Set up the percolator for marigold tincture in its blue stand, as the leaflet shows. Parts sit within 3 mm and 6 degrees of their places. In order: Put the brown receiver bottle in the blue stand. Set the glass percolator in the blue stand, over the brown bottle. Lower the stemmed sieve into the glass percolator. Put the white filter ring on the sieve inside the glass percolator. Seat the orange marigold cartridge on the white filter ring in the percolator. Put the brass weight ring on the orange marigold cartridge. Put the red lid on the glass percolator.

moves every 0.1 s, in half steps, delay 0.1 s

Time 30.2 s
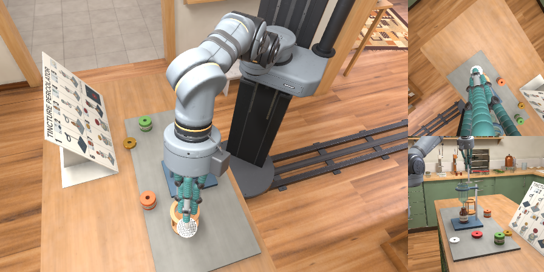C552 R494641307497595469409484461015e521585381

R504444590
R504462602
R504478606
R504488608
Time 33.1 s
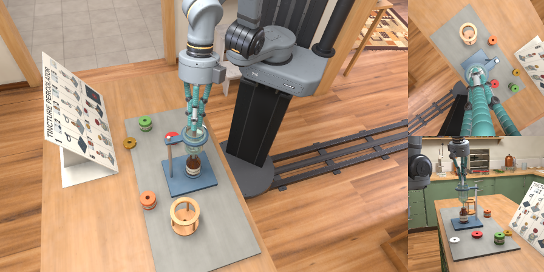C552 R497651374498596471409486461015e531555439

R500510500
hold
hold
R502500500500500500525
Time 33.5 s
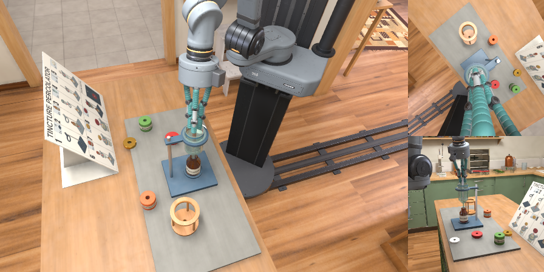C552 R497653374497596471409485460015e530555438

hold
R500500500
hold
hold
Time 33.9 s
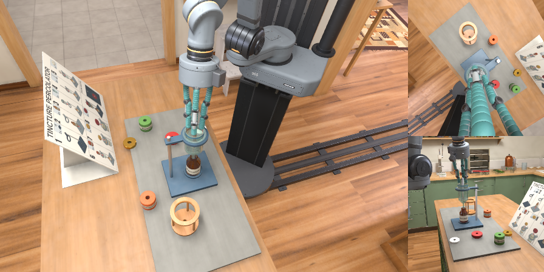C552 R497653374497596471409485460034e530555438

hold
R500498500
R500488500
R500474502500500500540
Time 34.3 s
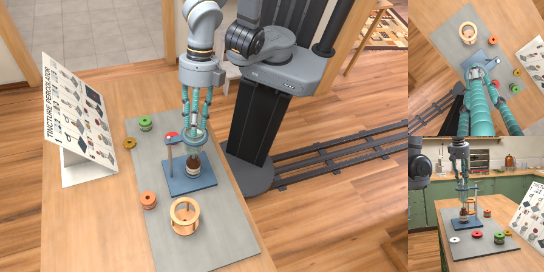C552 R497652374497596471409485460040e530555438

R500462504500500500540
R502458512502500500540
R505466534502500498538
R508478556504502494500
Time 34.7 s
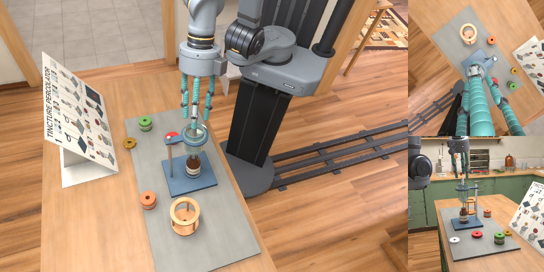C552 R497644376497596471409486460056e533554441

R509488564506504492500
R510498560506506490500
R510514558513510482500
R510530560517512477500
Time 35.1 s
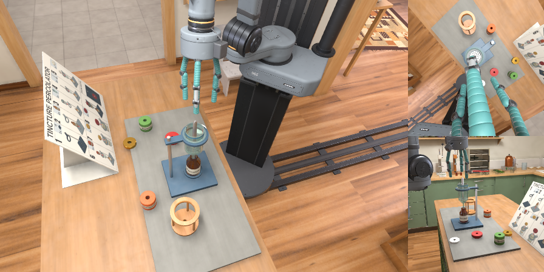C552 R500642390503597475407493464082e536554450

R508550562519514473500
R510566562519514473500
R510580560519514475500
R510586554517514479500
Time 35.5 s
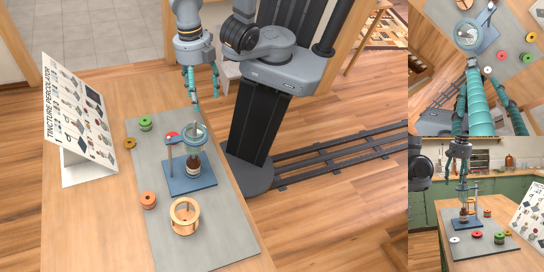C552 R502654403521597487405517474082e528554448

R508588548515512481500
R506588544515510483500
R504588540515510483500
R506590540515512481500
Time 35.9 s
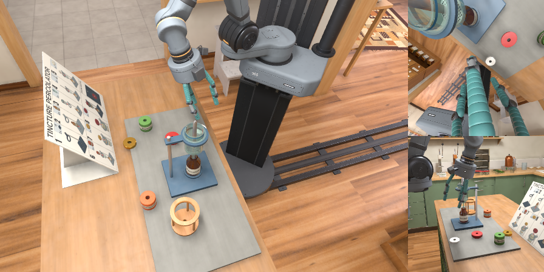C552 R504674414535593495407534486082e512558440

R506590540515512481500
R504590540513510484500
R505588534508508490500
R503576528504504496500
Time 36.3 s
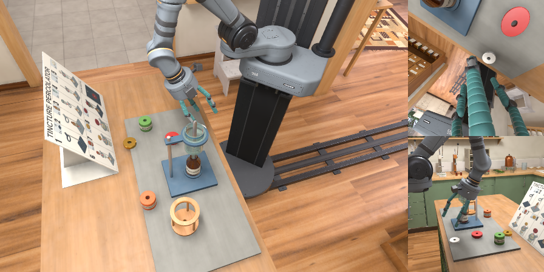C552 R506694423549587501413549497082e490572432

R501554518502502498500
R502532508
R500514502
R500504500
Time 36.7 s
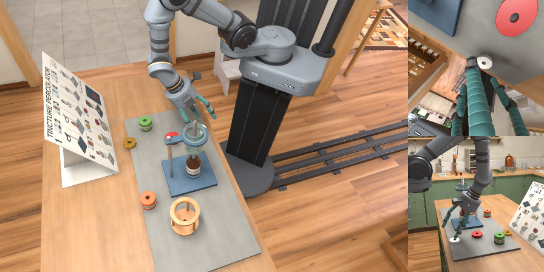C552 R506705426551586501414551499082e479583430

hold
hold
hold
R502510500
R504522502
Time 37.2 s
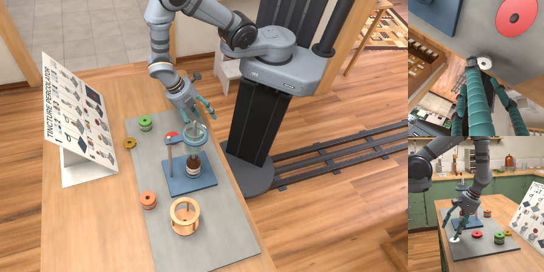C552 R506705426550586501414550499082e479583430

R504532502500500502500
R504536500500500502490
R502530500
R500518500
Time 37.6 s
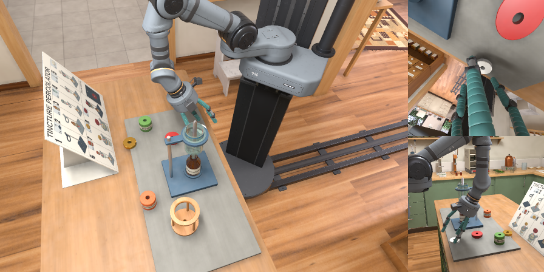C552 R507712426550587501413550499081e476589427

R500508500
R500502500
hold
R500500500500500500483
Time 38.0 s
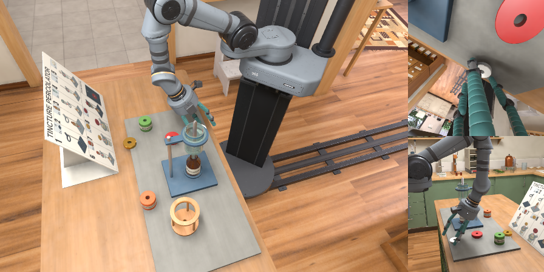C552 R507714426550587501413550499072e475591427

hold
hold
hold
hold
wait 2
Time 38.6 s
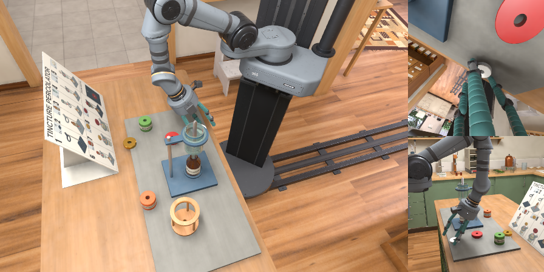C552 R508714426550587501413550499065e475591427

hold
hold
hold
R500488500
R500472500
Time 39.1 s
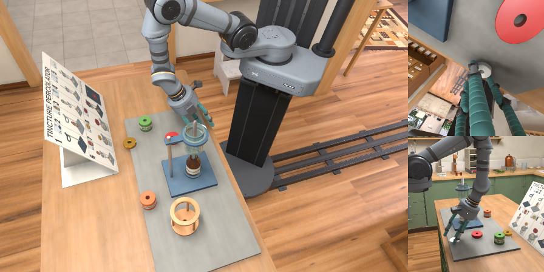C552 R508714426550587501413550499058e475591427

R500448498
R500428494
R500410492
R500402492
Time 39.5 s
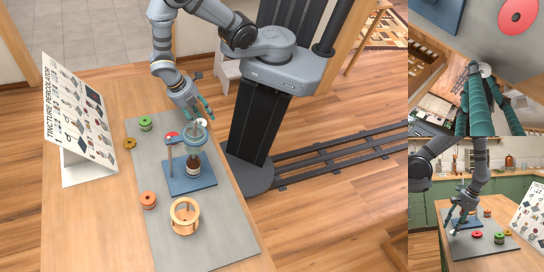C552 R507701425549587501413549499058e481581429

R500398492
R500396490
R500396488
R500396488
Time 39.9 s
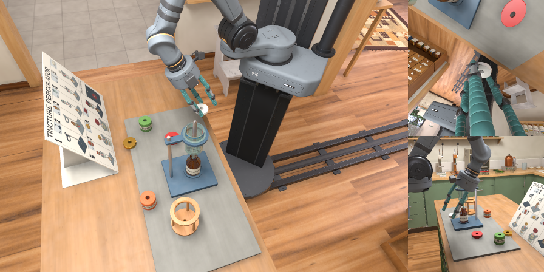C552 R507678423549587501413549499058e497565437

R501398486
R501398482
R499400474
R497402464
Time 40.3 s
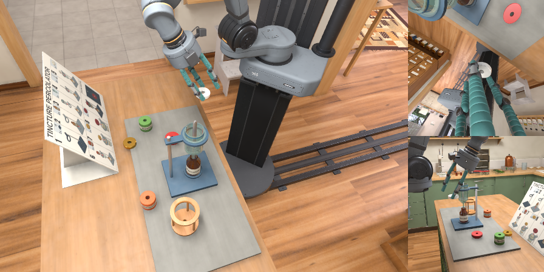C552 R507656420548587501413548499058e511558443

R496412450
R495422436
R493446420
R492472408
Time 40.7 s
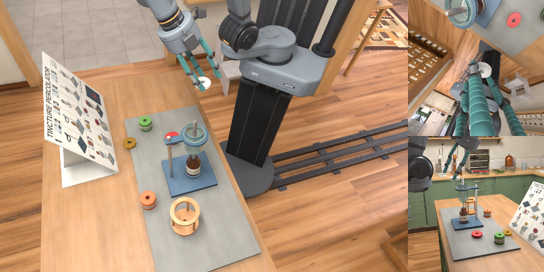C552 R505637408549587501413549500058e515557442

R490494400
R488506395498500498500
R488516403
R491520420
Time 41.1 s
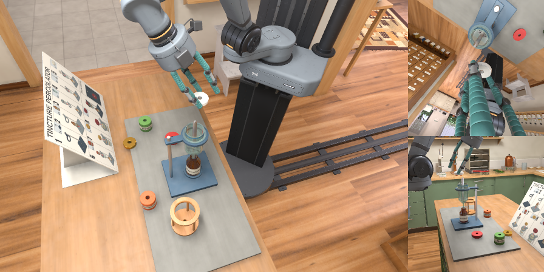C552 R502636387550587502413550499058e509562427

R494520444
R495516466
R497508484
hold
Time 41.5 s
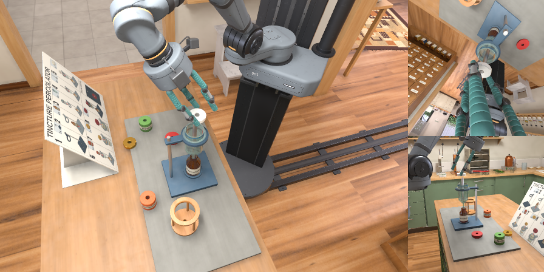C552 R501640376550587502413550499058e505568417

hold
hold
hold
R496504498
R492510498
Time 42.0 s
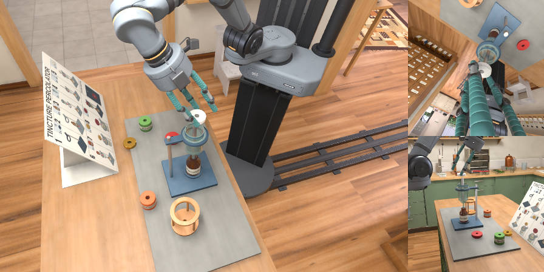C552 R501640376550587501413550499058e505568417

R494514498
R498520500
R500524500
R500528500
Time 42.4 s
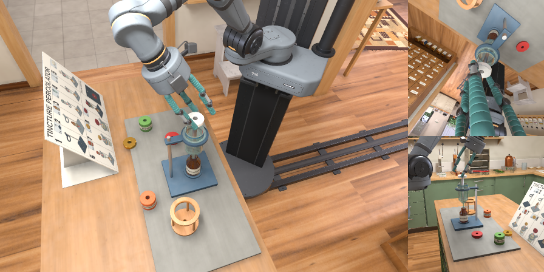C552 R500643376550587501413550499058e504569416

R500532500
R500532498
R500526500
R500518500
